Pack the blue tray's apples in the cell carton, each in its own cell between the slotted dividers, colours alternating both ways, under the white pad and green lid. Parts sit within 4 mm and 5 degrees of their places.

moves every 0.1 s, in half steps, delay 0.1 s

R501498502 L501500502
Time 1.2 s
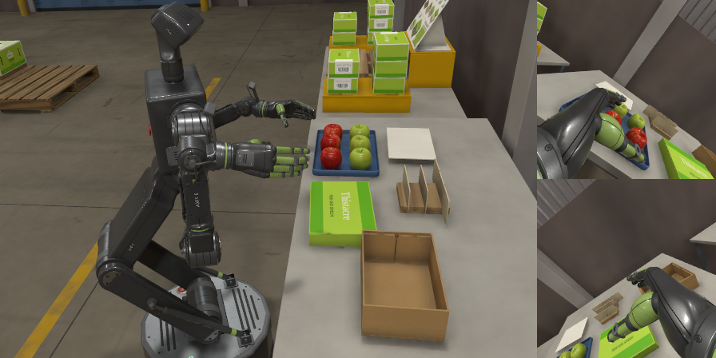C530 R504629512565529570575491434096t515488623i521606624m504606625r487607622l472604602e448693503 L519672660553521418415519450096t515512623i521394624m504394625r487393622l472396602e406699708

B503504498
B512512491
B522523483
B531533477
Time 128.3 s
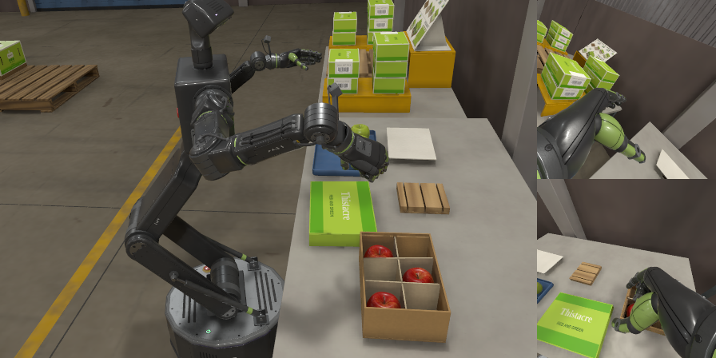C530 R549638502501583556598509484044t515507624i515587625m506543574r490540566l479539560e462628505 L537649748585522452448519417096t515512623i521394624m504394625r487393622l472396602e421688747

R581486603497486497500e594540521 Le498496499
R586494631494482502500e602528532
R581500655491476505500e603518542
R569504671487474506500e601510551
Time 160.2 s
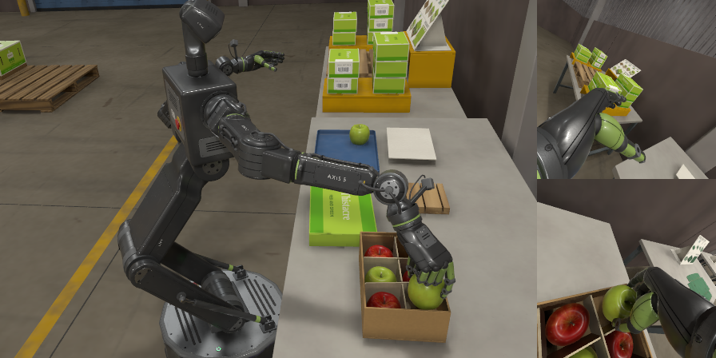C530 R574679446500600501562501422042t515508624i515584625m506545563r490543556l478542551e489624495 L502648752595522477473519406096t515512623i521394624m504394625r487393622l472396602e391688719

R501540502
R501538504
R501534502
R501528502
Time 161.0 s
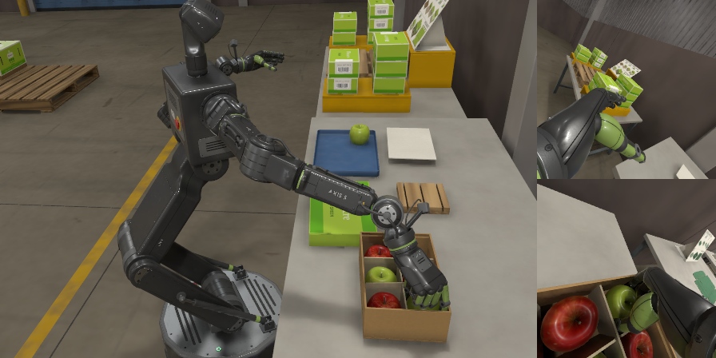C530 R573693446500600500562500421042t515508624i514584625m506545563r490543556l478542551e491627495 L501648752595521477473519406096t515512623i521394624m504394625r487393622l472396602e391688719

R502502501501500502500
hold
Rt500514499i502487499
Rt500505500i501496500
R501498504t500499500i500501500
R501490504t500499500i500502500
R501476502i500501500
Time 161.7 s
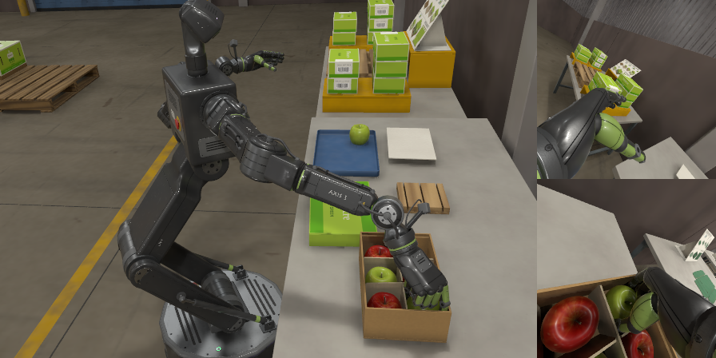C530 R574694446501600500561500421043t515506625i514585625m506545563r490543556l478542551e491627495 L501648752595521477473519406096t515512623i521394624m504394625r487393622l472396602e391688719

R501450502
R501432502
R499418504t500501500i500502500m500499503r500499502l500499501
R501410510498498499500m500499506r500498505l500500503
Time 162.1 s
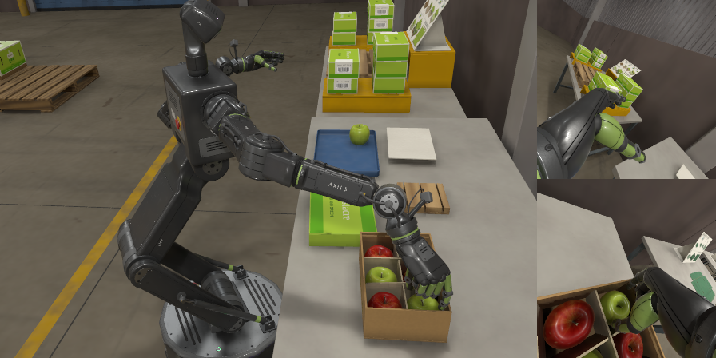C530 R574685446500600500562500421044t515506625i514585625m506545563r490543556l478542551e489625495 L502648752595522477473519406096t515512623i521394624m504394625r487393622l472396602e391688719

R506422540491492492500i501501500r500499504l500498505
R511446576486486488500m500500506r500497504l500499503
R511468599483482484500m500500506r500498504l501498504e451466496
R512484609482480481500
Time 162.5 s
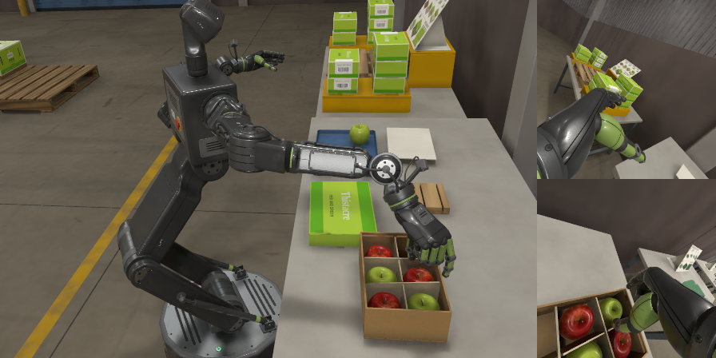C530 R575669455505600494566492425044t515507625i515587625m506543569r490541561l478540555e482618494 L502648752595522477473519406096t515512623i521394624m504394625r487393622l472396602e391688719

R513492611482480481500m500500503l501499503
R513494611482480481500r500500502
R512494609483480478500
R510492610485480477500l500500501
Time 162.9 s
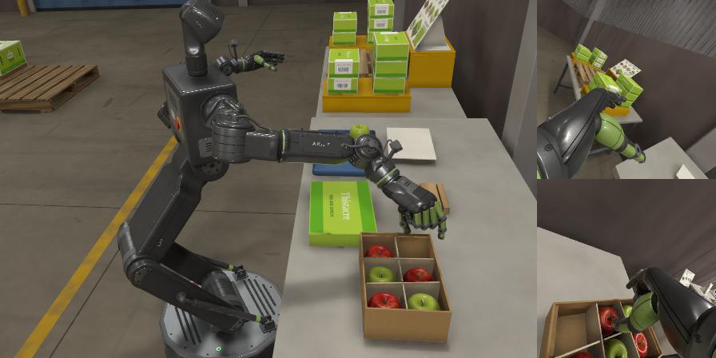C530 R578666478522596482574471439043t515507625i515587625m506543574r490540564l479539559e475614494 L501648752595521477473519406096t515512623i521394624m504394625r487393622l472396602e391688720

R508494610485478477500r500501501
R508496608485478477500
R507496606487480477500
R507498606488480474500
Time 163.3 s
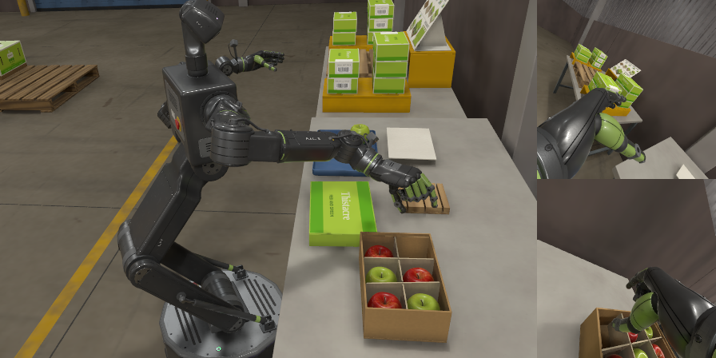C530 R581665502542588476576452456043t515507625i515587625m506543574r490540566l478539560e475616494 L501648752595521477473519406096t515512623i521394624m504394625r487393622l472396602e391688720

R507500606488480474500
R505498607489480476500
R505498607492478480500
R505500607495478483500
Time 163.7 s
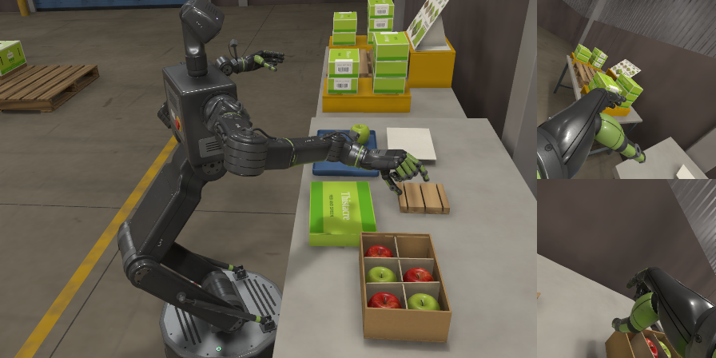C530 R583664526561575476570434472043t515507625i515587625m506543574r490540566l478539560e483622494 L502648752595522477473519406096t515512623i521394624m504394625r487393622l472396602e391688720

R503502606496480487500
R502502604497480490500
R502502604498478492500
R503500606499478496500
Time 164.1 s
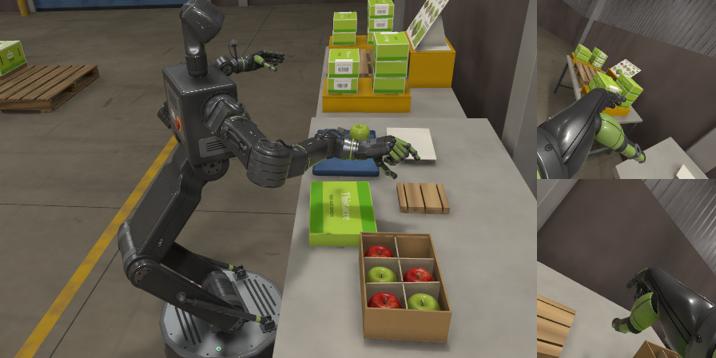C530 R584664550572568485566426486043t515507625i515587625m506543574r490540566l478539560e495632497 L502649752595522477473519406096t515512623i521394624m504394625r487393622l472396602e391688720

R501500606501480502500
R500500604499480504500
R500500604500478508500e557540543
R500500604502478512500e559532549
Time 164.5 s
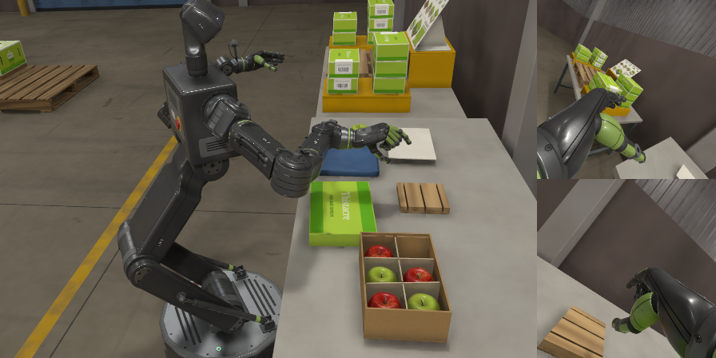C530 R584664574574567496567426497043t515507625i515587625m506543574r490540566l478539560e508643504 L502649752595522477473519406096t515512623i521394624m504394625r487393622l472396602e391688720

R498502605498478515500e561526557
R497502606498480520500
R497500606499480523500
R497502606497478526500
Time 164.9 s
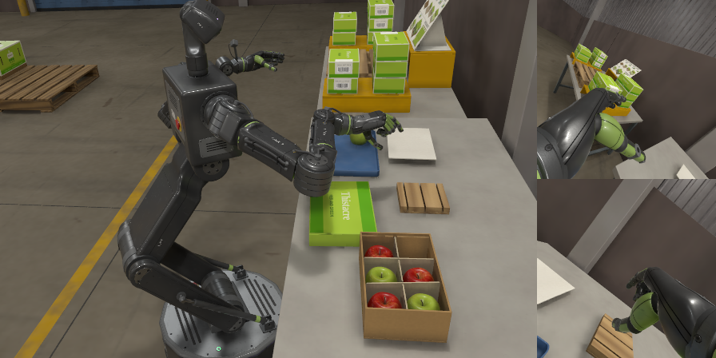C530 R584665598565576506575434509043t515507625i515587625m506543574r490540566l478539560e522649517 L502649752595522477473519406096t515512623i521394624m504394625r487393622l472396602e391688720

R497502606496478528500
R494502604494478527500e551496585
R492502605494478527500e546490589
R492504605492480528500e541492592
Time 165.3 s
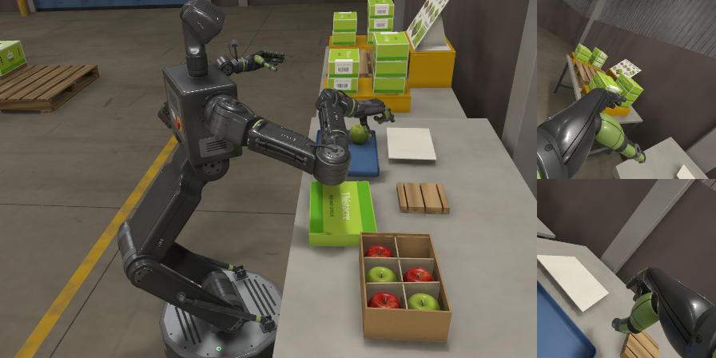C530 R583667622547588512584452524043t515507625i515587625m506543574r490540566l478539560e534651535 L502649752595522477473519406096t515512623i521394624m504394625r487393622l472396602e391688720

R492506605491480526500e535488594
R490506605491478524500e528488598
R488504604491478524500e520488600
R488506604489480524500e513484605
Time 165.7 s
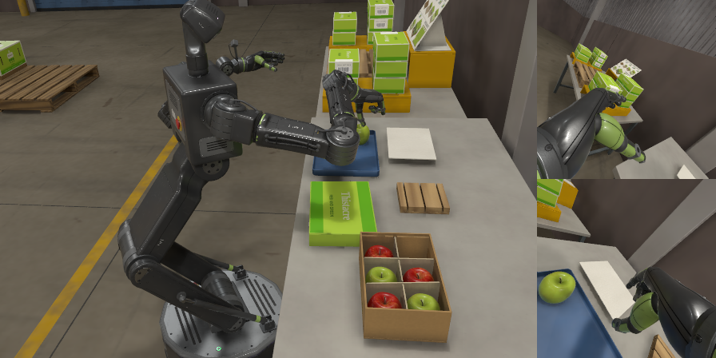C530 R581669646526596511587472540043t515507625i515587625m506543574r490540566l478539560e542649556 L502649752595522477473519406096t515512623i521394624m504394625r487393622l472396602e391688720

R488508604489480524500
R487512602488480522500
R488524585491482517500
R491536561493488512500
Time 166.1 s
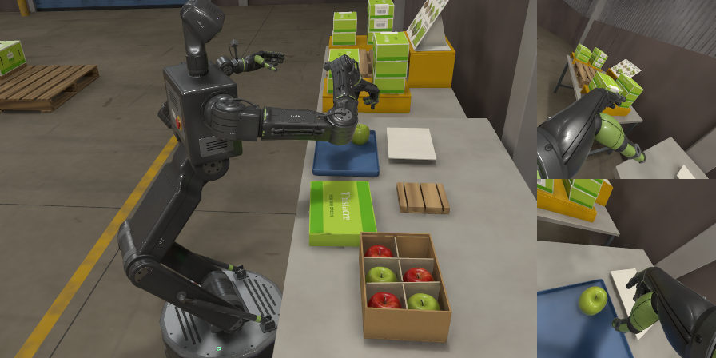C530 R577671669506600503583493555043t515507625i515587625m506543574r490540566l478539560e543645581 L502649752595522477473519406096t515512623i521394624m504394625r487393622l472396602e391688720

R496528528496494507500
hold
R501498496
hold
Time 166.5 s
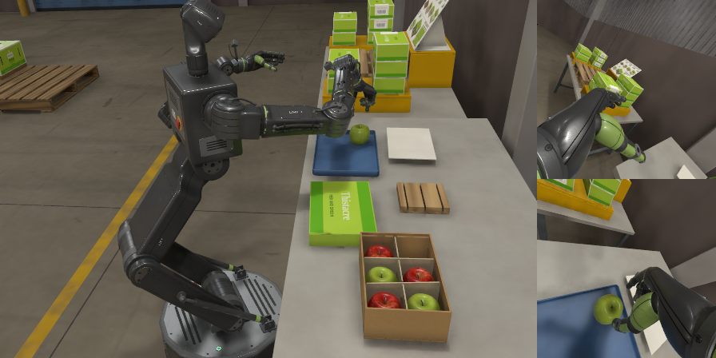C530 R576677678499600499580501561043t515507625i515587625m506543574r490540566l479539560e541646590 L502649752595522477473519406096t515512623i521394624m504394625r487393622l472396602e391688719

R499502498
R499518498
R499534498
R499530496
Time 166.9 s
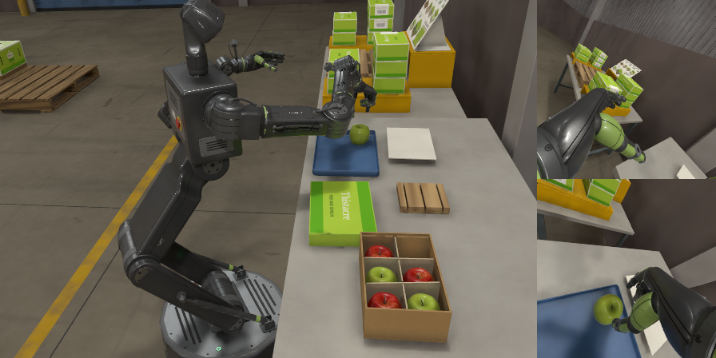C530 R576678678499600500580501560043t515507625i515587625m506543574r490540566l479539560e541647590 L502649752595521477473519406096t515512623i521394624m504394625r487393622l472396602e391688719

R499518496
R499508498
R499504498
hold
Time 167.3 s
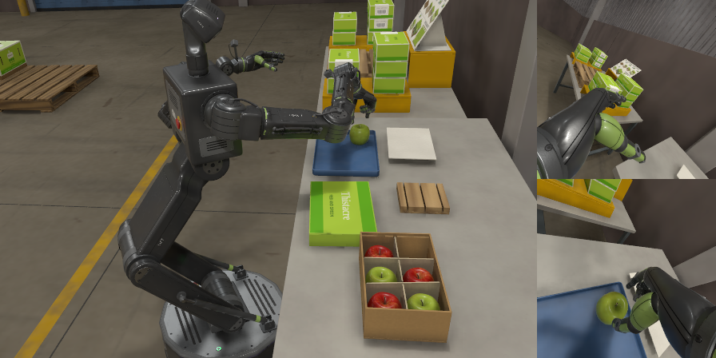C530 R576684678499600500580501560043t515507625i515587625m506543574r490540566l479539560e541650589 L502649752595522477473519406096t515512623i521394624m504394625r487393622l472396602e391688719

hold
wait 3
R498498494
R498498492
hold
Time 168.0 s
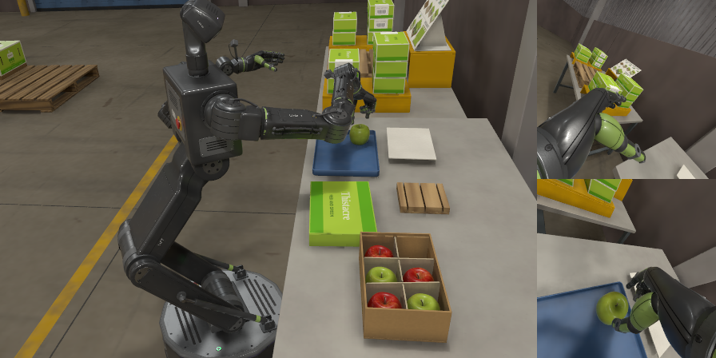C530 R576684678499600500580501560043t515507625i515587625m506543574r490540566l479539560e541650589 L502649752595522477473519406096t515512623i521394624m504394625r487393622l472396602e391688720

hold
hold
Re497508503
Re491528511
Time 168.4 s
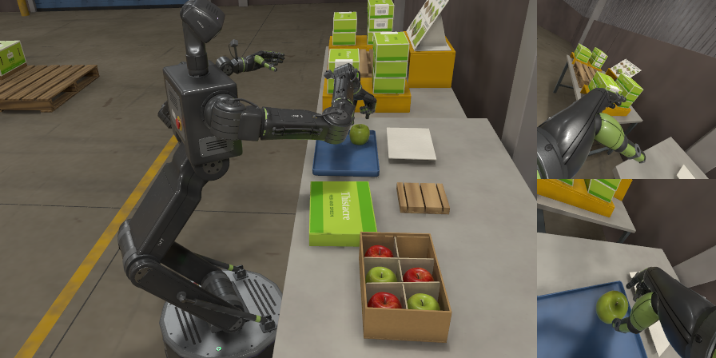C530 R576684677499600500580501560043t515507625i515587625m506543574r490540566l479539560e541650589 L502649752595522477473519406096t515512623i521394624m504394625r487393622l472396602e391688719

Re482548518
R499500496e479550521
Re476548524
Re473546529
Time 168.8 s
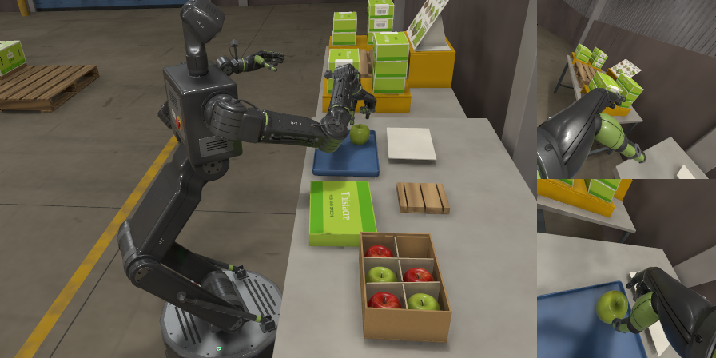C530 R576684677499600500580501561043t515507625i515587625m506543574r490540566l479539560e538658592 L502649752595522477473519406096t515512623i521394624m504394625r487393622l472396602e391688720

Re471542530
R499500496e470538532
Re467536535
Re473524529
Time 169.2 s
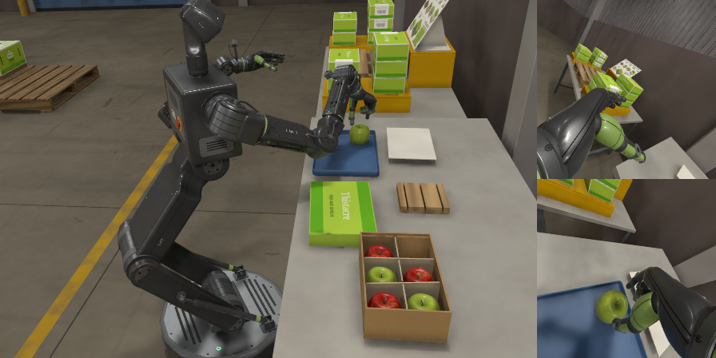C530 R576684677499600500580501560043t515507625i515587625m506543574r490540566l479539560e532668598 L502649752595522477473519406096t515512623i521394624m504394625r487393622l472396602e391688720

hold
hold
R499520498t500497500i500503500
R500542500t500489500i500511500
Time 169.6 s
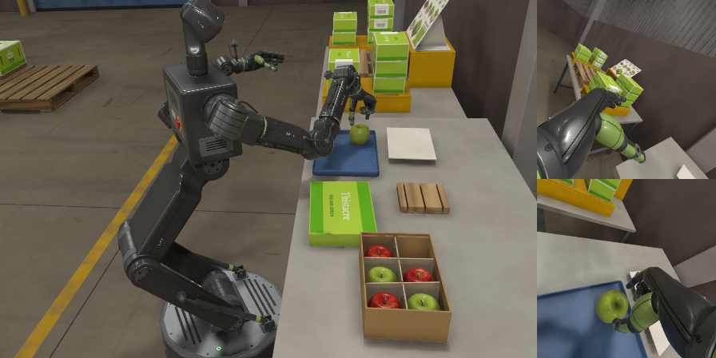C530 R576684677500600500580500560044t515507625i515587625m506543574r490540566l479539560e528671601 L502649752595522477473519406096t515512623i521394624m504394625r487393622l472396602e391688719

R500550500i500510500
R500544500
R499526498502502499500
hold
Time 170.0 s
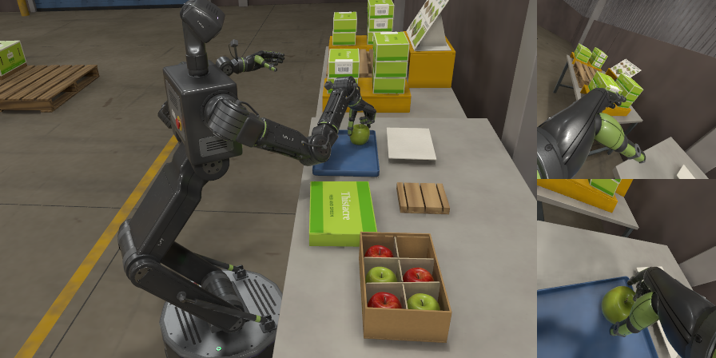C530 R576695678500600500580501560059t515496625i515597625m506543574r490540566l479539560e526676600 L502649752595522477473519406096t515512623i521394624m504394625r487393622l472396602e391688719

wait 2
Rt500504500i500495500
hold
Rt500504500i500496500
Rt500504500i500496500
Rt500504500i500496500
Rt500504500i500496500
Rt500504500i500496500
Rt500504500i500501500
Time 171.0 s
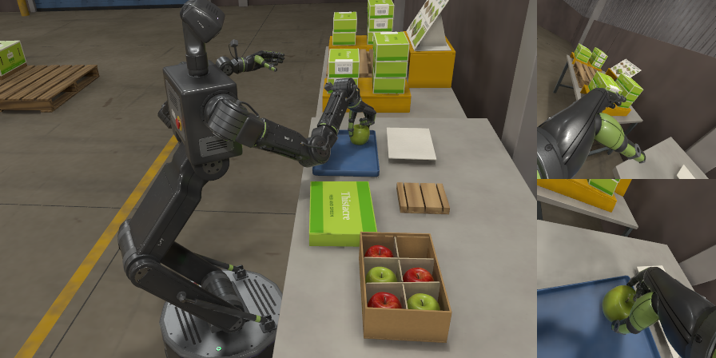C530 R576695678500600500580500560047t515504625i515590625m506543574r490540566l479539560e526677600 L502649752595522477473519406096t515512623i521394624m504394625r487393622l472396602e391688720

Rt500502500i500497500
Rt501509500i501490500m500500498r500500498l500501498
Rt501515500i501482500m500500497r500500497l501500497
Rt501517500i501482500m500500497l501501497
R499494498t500519499i501481499m500500497r500500497l501501497
R499472498m500500497r500500497
R499442498m500500497l500500498
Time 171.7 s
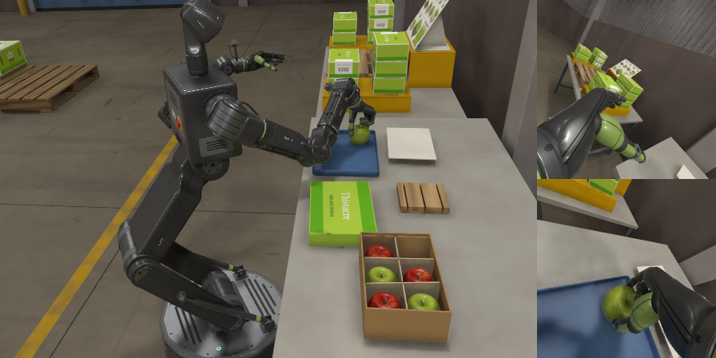C530 R577695678500600500580500560045t515506625i515587626m506543571r490540563l479540556e526677600 L502649752595522477473519406096t515512623i521394624m504394625r487393622l472396602e391688720

R499412496t501518499m500500497r500500497l500500498e530448503
R497396490499500498500e537436499
R500400466501506496500m500500497r500501497l500501498e539442478
R501418441503514495500e542452445
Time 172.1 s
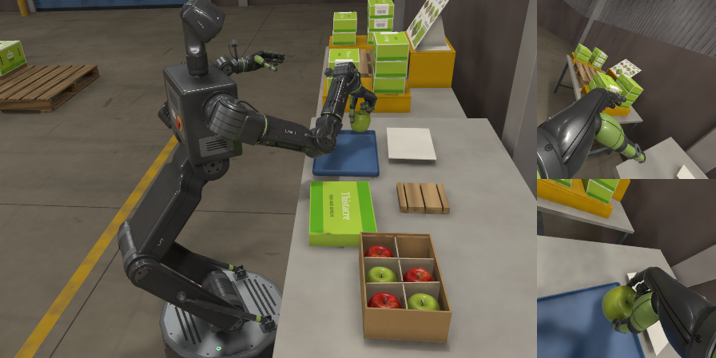C530 R577678677501600500580499560044t514506625i515587626m506544567r490540559l479540554e531667600 L502649752595522477473519406096t515512623i521394624m504394625r487393622l472396602e391688720

R500446412505520494500m500500497l500501498e539470415
R500476396505524494500m500501498r499501498e523500409
R500492389504524493500e509520412
R500494389503526491500e500524416
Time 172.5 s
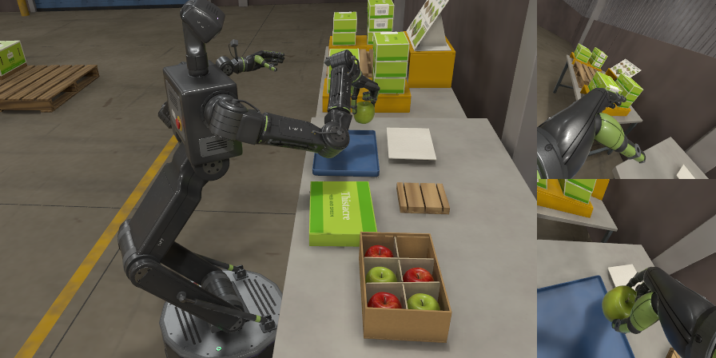C530 R577667660506600503588494548045t515506625i515587626m506544564r490541557l478541552e539661584 L502649752595522477472519406096t515512623i521394624m504394625r487393622l472396602e391688720

R500494389503526491500e494522418
R500494389503526491500e491518417
R499496387502526491500
R499496387502526491500
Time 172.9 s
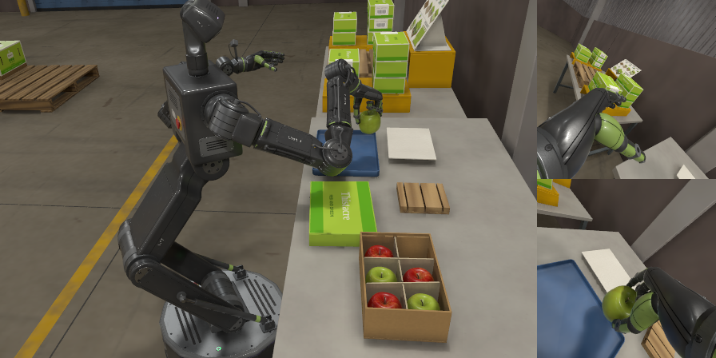C530 R577666636514599504594485530045t515506625i515587626m506544563r490542556l478541551e538666565 L502649752595522477472519406096t515512623i521394624m504394625r487393622l472396602e391688719

R500496389502526491500
R500496389502526491500
R500498389500526494500
R498496390498526494500
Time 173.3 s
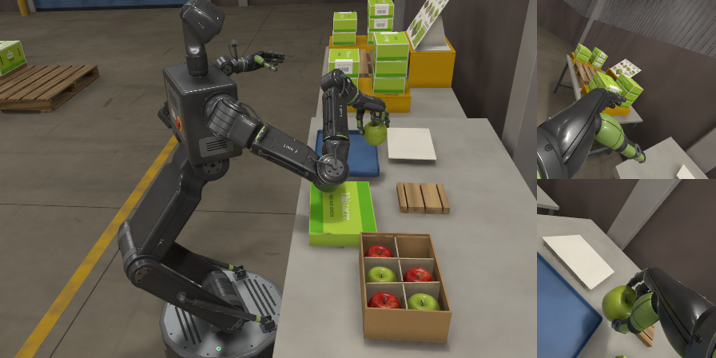C530 R577665612522598503597478511045t515506625i515587626m506544563r490542556l478541551e533669547 L502649752595522477472519406096t515512623i521394624m504394625r487393622l472396602e391688720

R498496392499526496500e465488421
R500496391499526498500
R501496393499526498500
R499496394500526500500
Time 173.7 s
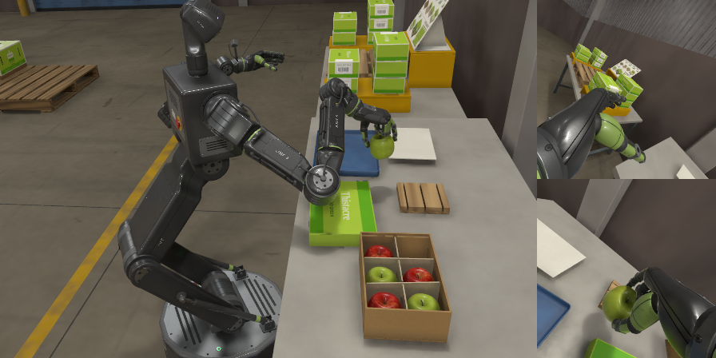C530 R577665588525597498596475492045t515506625i515587626m506544563r490542556l478541551e525667530 L502649752595522477472519406096t515512623i521394624m504394625r487393622l472396602e391688719

R501496393499526502500
R501498393499524504500
R501498393502524506500e444458431
R500498391502526506500e443450436
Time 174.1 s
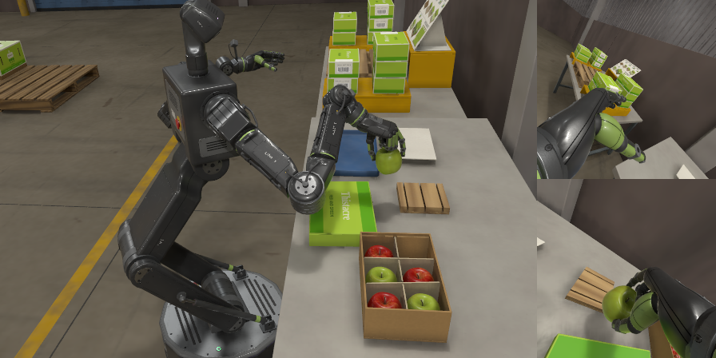C530 R578665564523597494593476473045t515506625i515587626m506544563r490542556l478541551e514662514 L502649752595522477472519406096t515512623i521394624m504394625r487393622l472396602e391688719

R500496391502526508500e447458449
R501496393503526510500e454484466
R501498393503526510500e466510483
R501500393505526509500e473526494
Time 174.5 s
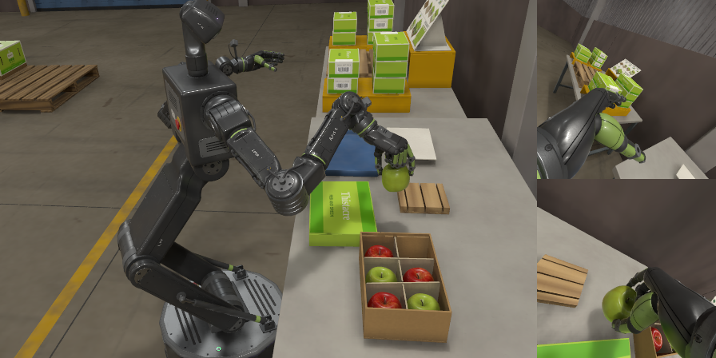C530 R578665540516599493588483455045t515506625i515587626m506544563r490542556l478541551e502654503 L502648752595521477472519406096t515512623i521394624m504394625r487393622l472396602e391688720

R500500391505526509500
R500500391505526509500
R501500393505526509500
R501500393504526507500
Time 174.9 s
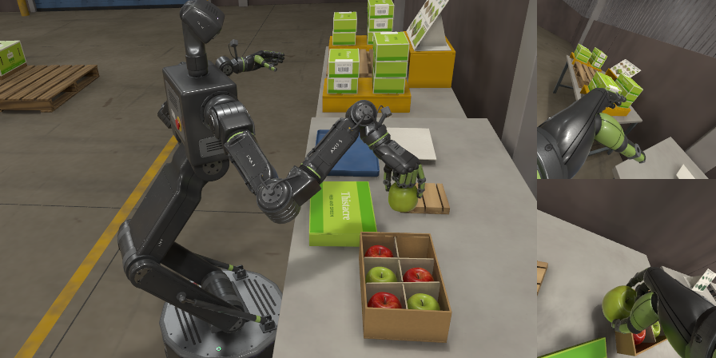C530 R578665516508600495578491438045t515506625i515587626m506544563r490542556l478541551e498659502 L502648752595522477472519406096t515512623i521394624m504394625r487393622l472396602e391688720

R501500393506526506500
R501504399506524506500
R500514431504516505500
R500524465501510502500
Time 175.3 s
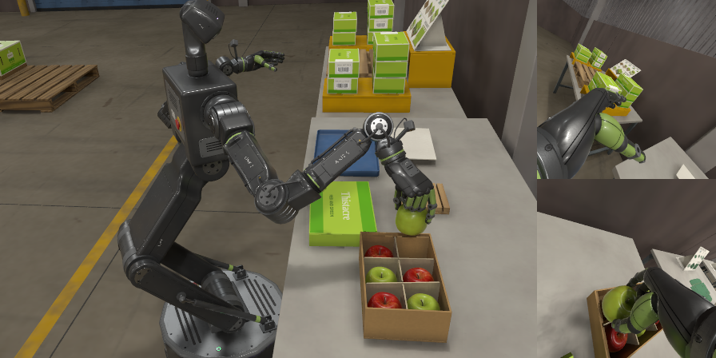C530 R578666493501600500565499424045t515506625i515587626m506544563r490542556l478541551e497659502 L502648752595522477472519406096t515512623i521394624m504394625r487393622l472396602e391688720

R500522487t502518499m500501499r500501500
R500514500
R499506504498500501500e495500497
hold
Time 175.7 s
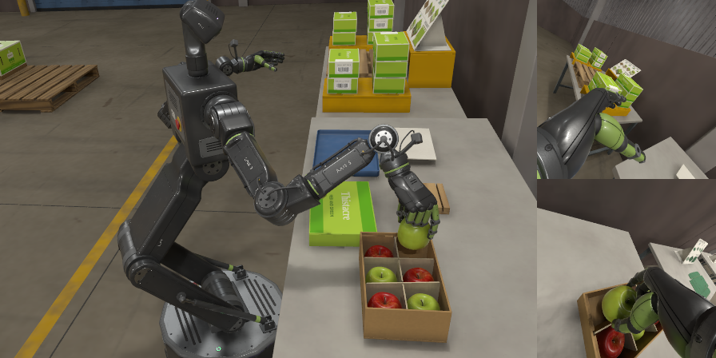C530 R578671488500600500562500421045t515506625i515587626m506545562r490542556l478541551e497661502 L502649752595522477473519406096t515512623i521394624m504394625r487393622l472396602e391688720

R501496502
hold
hold
hold
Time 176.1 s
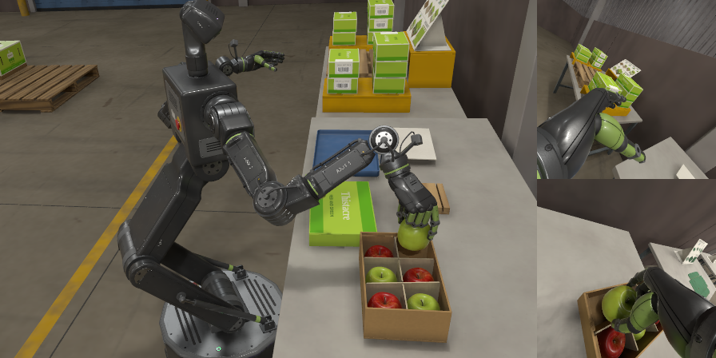C530 R579671488500600500562500421045t515506625i515587626m506545562r490543556l478541551e496660502 L502648752595522477473519406096t515512623i521394624m504394625r487393622l472396602e391688720

hold
hold
R497498505
R498498507
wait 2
R507510504
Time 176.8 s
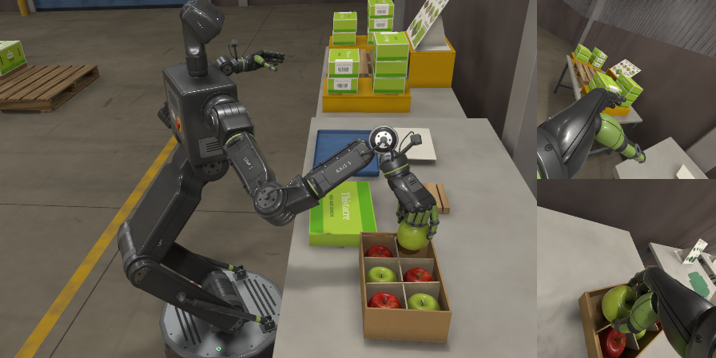C530 R578672488500600500562500422045t515506625i515587626m506545562r490543556l478541551e496661502 L502648752595522477473519406096t515512623i521394624m504394625r487393622l472396602e391688720

R514524506500498500500
R510536505
R503544503
R498546501
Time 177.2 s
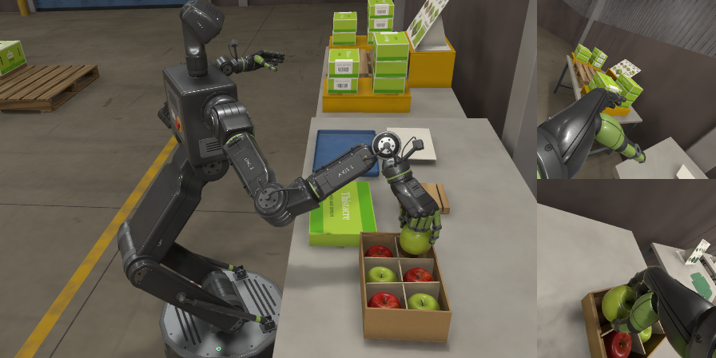C530 R580677489500600500563500422045t515506625i515587626m506545562r490543556l478541551e496662503 L502649752595522477473519406096t515512623i521394624m504394625r487393622l472396602e391688720

R496544501
R499544502
R499544502
R501536502t500519499
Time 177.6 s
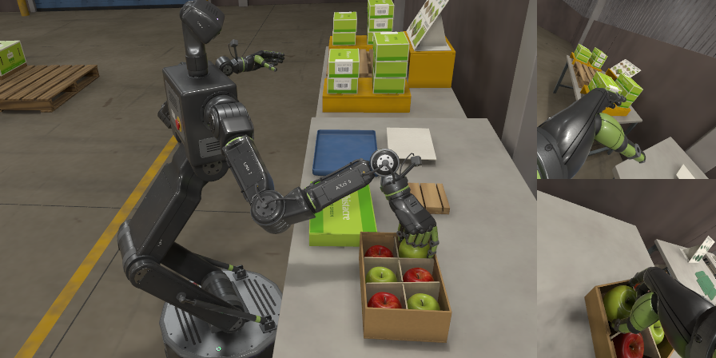C530 R580688489500600500563500422046t516505625i514586626m506545562r490543556l478541551e494669504 L502648752595522477473519406096t515512623i521394624m504394625r487393622l472396602e391688720

R502524501
R501514502
hold
R502502501t498518499
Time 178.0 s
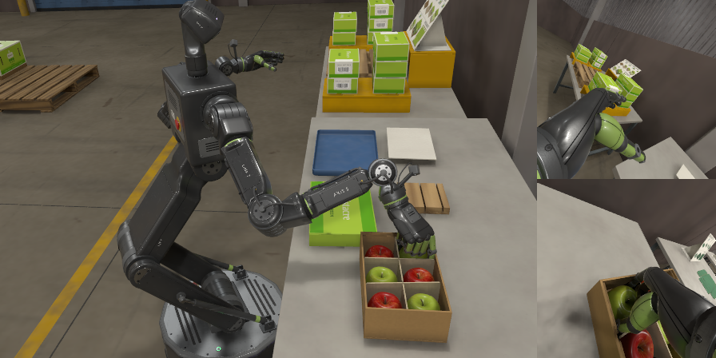C530 R580693489501600500562499422045t516506625i514586625m506545562r490543556l478541551e492672505 L501648752595521477473519406096t515512623i521394624m504394625r487393622l472396602e391688720

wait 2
R502502501t498514500i502487500
Rt499505500i501496500
R502500501t500499500i500501500
R502492501t500498500i500501500
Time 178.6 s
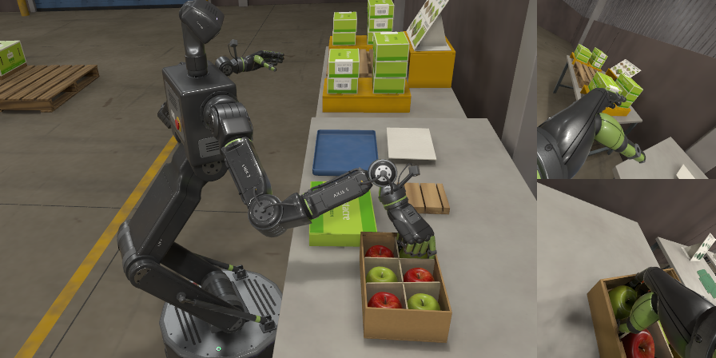C530 R580693489501600500562499422046t516505625i513587626m506545562r490543556l478541551e492672505 L501649752595521477473519406096t515512623i521394624m504394625r487393622l472396602e391688720

R502480501e504482493
R502462501
R501450502i501502500
R501440502t500501500
